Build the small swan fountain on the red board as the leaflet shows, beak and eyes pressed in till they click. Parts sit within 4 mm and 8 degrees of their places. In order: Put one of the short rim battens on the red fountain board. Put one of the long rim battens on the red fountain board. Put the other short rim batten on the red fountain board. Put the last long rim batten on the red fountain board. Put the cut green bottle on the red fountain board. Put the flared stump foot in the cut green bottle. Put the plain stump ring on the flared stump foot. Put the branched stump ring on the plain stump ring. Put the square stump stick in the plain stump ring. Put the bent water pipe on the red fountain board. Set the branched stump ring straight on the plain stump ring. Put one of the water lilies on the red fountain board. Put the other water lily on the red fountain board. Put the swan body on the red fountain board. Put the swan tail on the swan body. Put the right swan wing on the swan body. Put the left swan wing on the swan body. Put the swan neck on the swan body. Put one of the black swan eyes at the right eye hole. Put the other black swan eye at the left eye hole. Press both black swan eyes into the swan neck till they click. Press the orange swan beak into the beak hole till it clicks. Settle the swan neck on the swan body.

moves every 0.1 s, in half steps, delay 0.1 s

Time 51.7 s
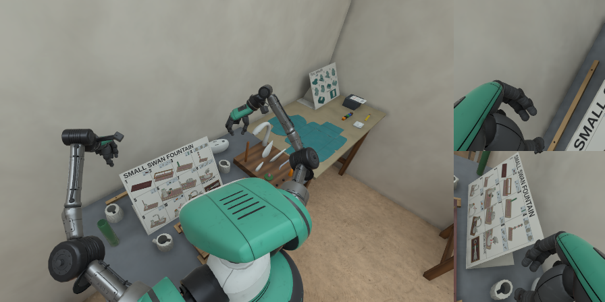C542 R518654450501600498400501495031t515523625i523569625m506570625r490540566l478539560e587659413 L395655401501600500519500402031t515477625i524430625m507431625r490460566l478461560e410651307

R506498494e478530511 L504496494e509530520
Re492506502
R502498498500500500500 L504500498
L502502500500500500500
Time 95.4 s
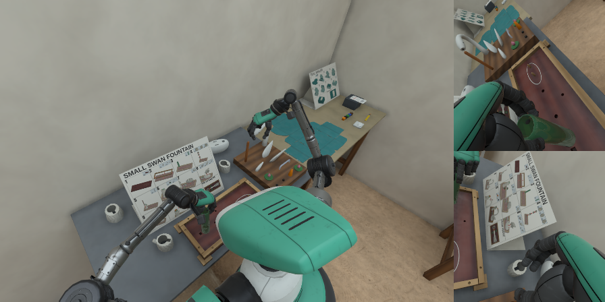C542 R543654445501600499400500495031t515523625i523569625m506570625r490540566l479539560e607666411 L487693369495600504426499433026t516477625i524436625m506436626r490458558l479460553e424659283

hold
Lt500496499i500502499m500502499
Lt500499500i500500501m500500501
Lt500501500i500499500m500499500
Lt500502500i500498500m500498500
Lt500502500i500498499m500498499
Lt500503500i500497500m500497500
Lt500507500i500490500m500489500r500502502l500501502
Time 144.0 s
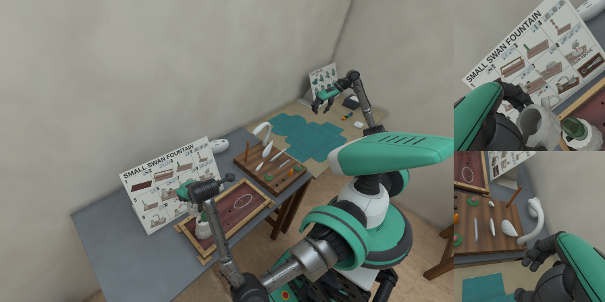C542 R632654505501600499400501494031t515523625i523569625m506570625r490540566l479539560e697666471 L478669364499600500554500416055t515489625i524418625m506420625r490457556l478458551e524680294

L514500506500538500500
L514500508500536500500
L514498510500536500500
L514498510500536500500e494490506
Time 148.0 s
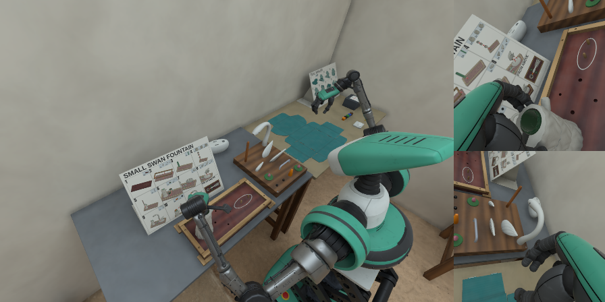C542 R632654505501600499400500494031t515523625i523569625m506570625r490540566l479539560e697666471 L485692368498600500498500400055t515489625i524418625m506420625r490457556l479460552e528688292

hold
L500502500t500493500i500503500m500503500l500501501
Lt500499500i500500501m500501500l500500501
Lt500501500i500499500m500499500l500499500
Lt500502500i500498500m500498500l500499500
Lt500502500m500498500
Lt500503500i500497500m500497500
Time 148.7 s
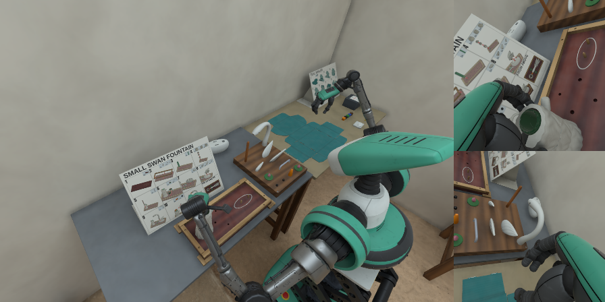C542 R632654505501600499400501494031t515523625i523569625m506570625r490540566l479539560e697666471 L485693368498600500498500400059t515491625i524416625m506418626r490457556l478459552e528688291

L500498500t500507500i500493500m500491500r500502503l500500502
Lt500505500i500494500r500503504
Lr500502506l501503503
Ll501502503
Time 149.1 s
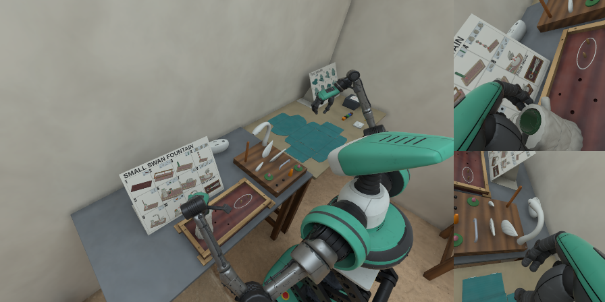C542 R632654505501600499400500494031t515523625i523569625m506570625r490540566l479539560e697666471 L485693368498600500498500400072t515497625i524410626m506410626r490460559l478459554e528688292

Lr500500503l501501503
Lr500500502
Lr500500502l500500502
Lr500500502
L500482500r500500502l500500502
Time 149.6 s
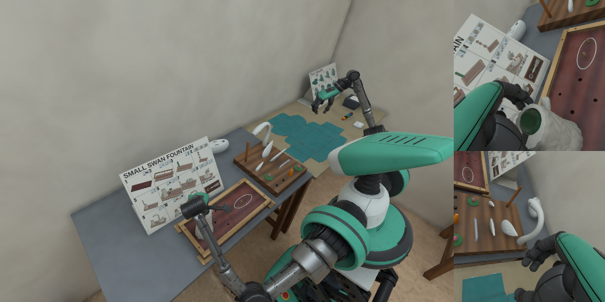C542 R632654505501600499400500494031t515523625i523569625m506570625r490540566l479539560e697666471 L485693368498600500498500400073t515497625i524409626m506409626r490460564l479461558e528688292

L502452500
L502432500r500500501
L502428500
L502444500
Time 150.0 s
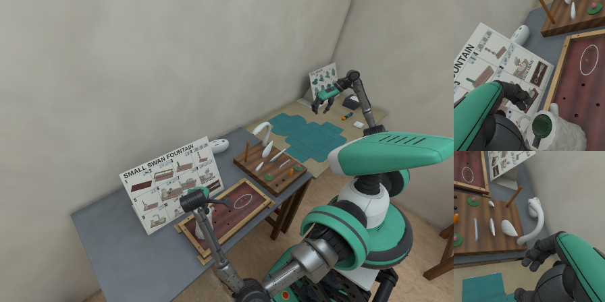C542 R632654505501600499400501494031t515523625i523569625m506570625r490540566l479539560e697666471 L485682368498600500497499400073t515497625i524409626m506409626r490460566l478461559e526683292

L500472498
hold
L500500500
hold
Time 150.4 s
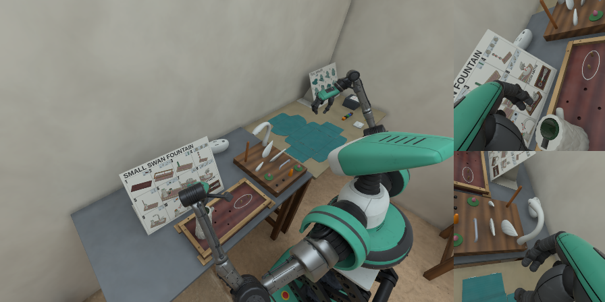C542 R632654505501600499400501494031t515523625i523569625m506570625r490540566l479539560e697666471 L485677368498600500498500400073t515497625i524409626m506409626r490460566l478461560e524678293

hold
hold
L500500502
hold
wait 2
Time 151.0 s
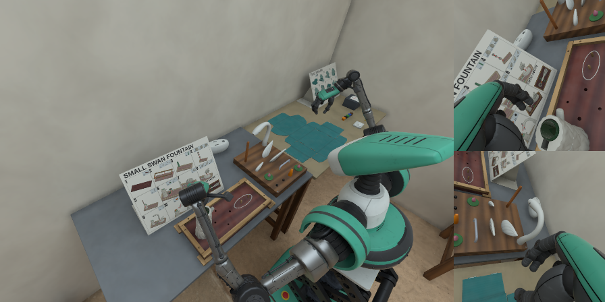C542 R632654505501600499400500494031t515523625i523569625m506570625r490540566l479539560e697666471 L485677369498600500498500400073t515497625i524409626m506409626r490460566l478461560e524678293

Lm500501500
Lt500504500i498496500m499513497
Lt500509500i495490500m498535482
Lt500513499i493487499m499542463
Lt500511498i493490498m501532454
hold
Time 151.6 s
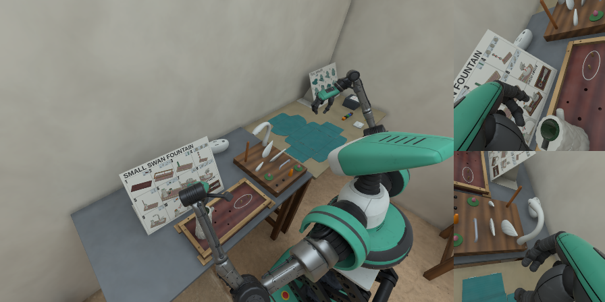C542 R632654505501600499400500494031t515523625i523569625m506570625r490540566l479539560e697666471 L485677369498600500498500400069t515508624i518397625m505449599r490460566l478461560e524678293

hold
Lm500501495
hold
hold
hold
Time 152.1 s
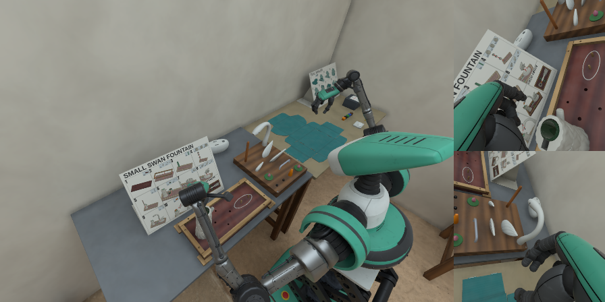C542 R632654505501600499400500494031t515523625i523569625m506570625r490540566l479539560e697666471 L485677369498600500498500400071t515512623i515395624m506456574r490460566l478461560e524678293

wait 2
L513498528500494500500t500491501i500503501
L528496557500488500500t500485502i500509502
L540494579500484500500t500483501i500511501
L544494591500482500500t500486501i500513501
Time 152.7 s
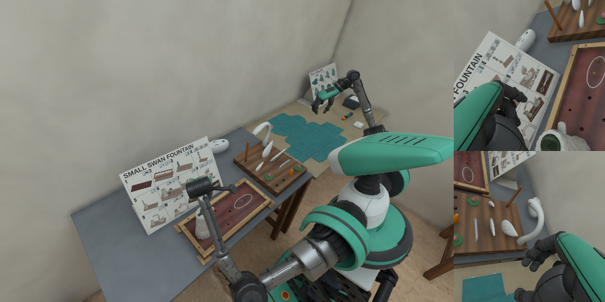C542 R632654505501600499400501494031t515523625i523569625m506570625r490540566l479539560e697666471 L489676377498600499503499400058t515502624i515401625m506457574r490460566l478461560e523678296

L547494597502480500500t500488500i500511500
L549494599502480500500t500487500i500512500
L549494597502480500500t500487500i500511500
L549494597502480500500t500490500i500511500
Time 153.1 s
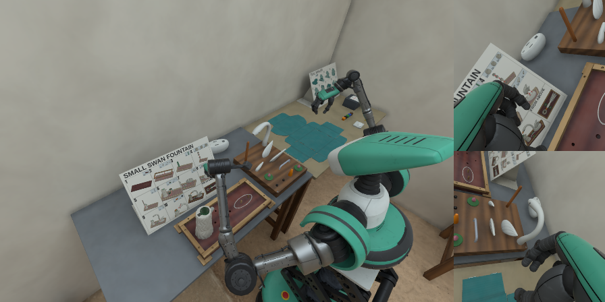C542 R632654505501600499400501494031t515523625i523569625m506570625r490540566l479539560e697666471 L499675398498600499518499402034t515486625i515416626m506457574r490460566l478461560e518681310

L549496597502480500500t500491500i500512500
L549494597502478500500t500493500i500512500
L547494597502478500500t500498499i500504499
L547494597502480500500i500502500
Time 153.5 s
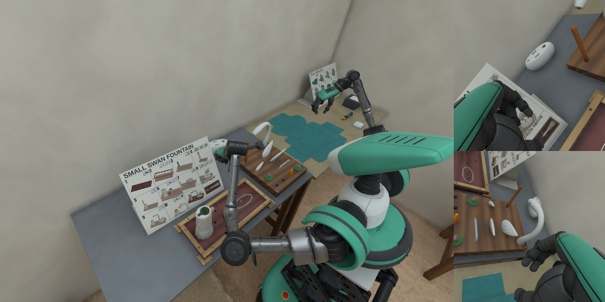C542 R632654505501600499400501494031t515523625i523569625m506570625r490540566l479539560e697666471 L510674419499600499534500406017t515475625i515429626m506457574r490460566l478461560e516681330

L549496597502480500500t500499500i500503500
L549496595500480500500t501494499i501508499m500500499r500500499l500500499
L547494595500480502500t500500501i499502500m501500500r500500501l501500500
L547494597502480502500t500499500i500502500r500500501
